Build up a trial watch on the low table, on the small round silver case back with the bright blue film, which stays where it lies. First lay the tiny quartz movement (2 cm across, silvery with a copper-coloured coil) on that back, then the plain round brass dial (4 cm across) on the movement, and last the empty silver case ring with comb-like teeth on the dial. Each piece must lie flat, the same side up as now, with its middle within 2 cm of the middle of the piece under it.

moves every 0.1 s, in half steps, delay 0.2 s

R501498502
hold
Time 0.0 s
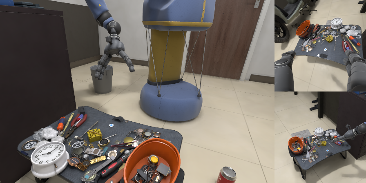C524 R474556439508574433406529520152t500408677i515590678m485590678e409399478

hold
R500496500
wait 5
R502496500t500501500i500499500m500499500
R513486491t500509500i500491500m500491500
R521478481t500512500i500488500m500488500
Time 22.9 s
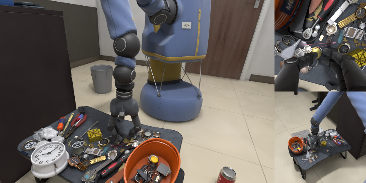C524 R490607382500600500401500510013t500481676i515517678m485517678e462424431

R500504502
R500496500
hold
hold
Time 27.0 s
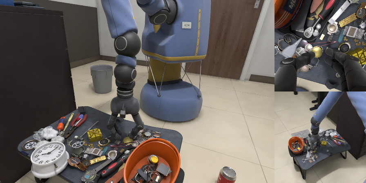C524 R491605382500600500400500510031t500472676i515526678m485526678e462423432

hold
R500496500500500502500t500504500i500495500m500494499
R500496498500500506500
R500498498500502508500t500504500m500494500
R499500498500502508500t500504500i500495500m500496500
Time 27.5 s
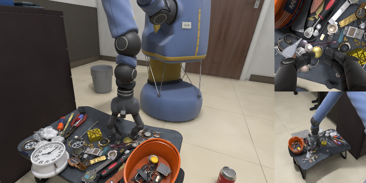C524 R491605382498600500400498510025t500475676i515523678m485522678e464423431

R498504500500500506500t500504500i500495500m500496500
R498504500501500504500t500504500e503518488
R500504500501500504500t500501500i500499500e487524495
R500502500t500504499i500497499m500496499e477528500
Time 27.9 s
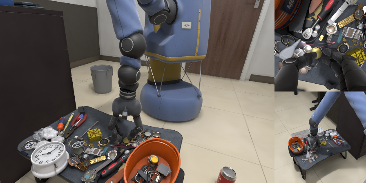C524 R490607382494600501401494510015t500480676i515518678m485518678e467424428

R500502500t500501500i500499500m500499500e481522501
Rt500503499i500497499m500498499e492516498
R500498502t500505499i500495499m500496499
R496498501t500499501i500501500m500502500
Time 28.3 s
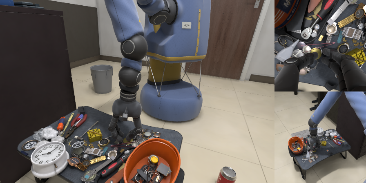C524 R490607382493600501401493510011t500482676i515516678m485515677e464427429

R493498502m500503501
R493498502t500496502
R493500502t500496502i500502501
R491500502
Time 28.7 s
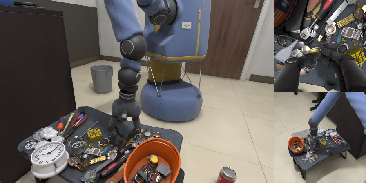C524 R489607382493600501401493510011t500483676i515516677m485517678e463427430

R491500502
R493502502t500497501
R495502503
hold
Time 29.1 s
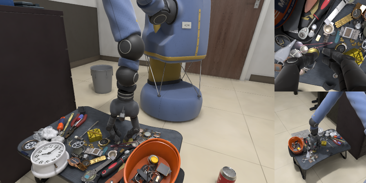C524 R488607382493600501401493510013t500482677i515517678m485517678e462427430

hold
hold
R500496502t500488501i500508500m500509500
R501490502498498500500t500486501i500509500
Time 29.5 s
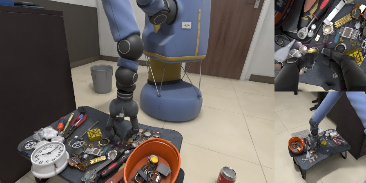C524 R488607382493600501401493510013t500481677i515517678m485517678e462427430

R506486501499494498500t500486501
R512484503499492496500t500495500
R516488502500490494500t500502499i500501500
R520492501500490494500t500505499
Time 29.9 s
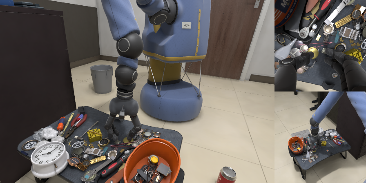C524 R489606382495600500400495507036t500467678i515526678m485526678e461425432

R518496501500490494500
R516496500499490496500
R510496502
R504496501500496498500t500501500
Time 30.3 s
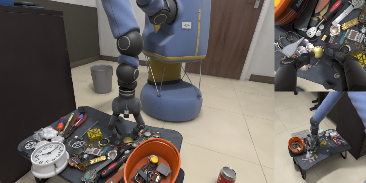C524 R492605382499600500400499500032t500472677i515526678m485526678e460425433

hold
R500498500500500500500
hold
R501502502
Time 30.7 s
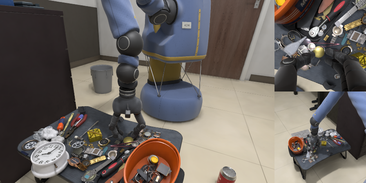C524 R493605382500600500400500498031t500472677i515526678m485526678e460425433

R501506502
R502508500
R500508500
R500506500
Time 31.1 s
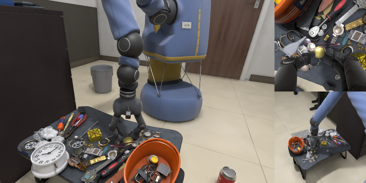C524 R493607382500600500400500498031t500472677i515526678m485526678e460426432

R500504502
R501502502
hold
hold
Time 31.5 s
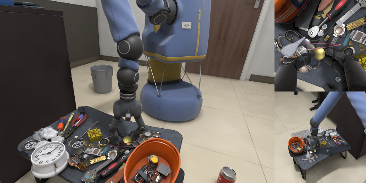C524 R493608382500600500400500498031t500472677i515526678m485526678e460427431

hold
hold
hold
R499496498
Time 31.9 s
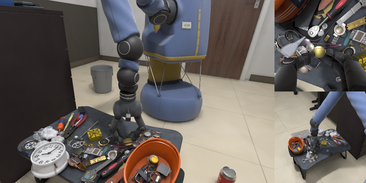C524 R493609382500600500400500498031t500473677i515526678m485526678e460428431

hold
R499496498
R499498498
R499498498
